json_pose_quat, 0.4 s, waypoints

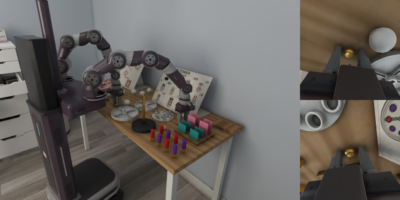R 450 -515 15, 0 0 -100, 97 -26 0, 42. L 324 -28 17, 0 0 -100, 11 -99 0, 42. Base. Camera -446 -1064 600, 68 62 -40, 68 -73 1
{"right": {"position": [0.450, -0.515, 0.015], "rotation": [0.002, -0.794, -0.608, 0.001], "gripper": 0.042}, "left": {"position": [0.324, -0.028, 0.017], "rotation": [0.001, -0.998, -0.057, 0.001], "gripper": 0.042}, "base": [0.000, 0.000, 0.000]}

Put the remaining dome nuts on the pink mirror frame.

{"right": {"position": [0.450, -0.515, 0.012], "rotation": [0.001, -0.794, -0.608, 0.001]}, "left": {"position": [0.323, -0.027, 0.013], "rotation": [0.000, -0.998, -0.057, 0.001]}}
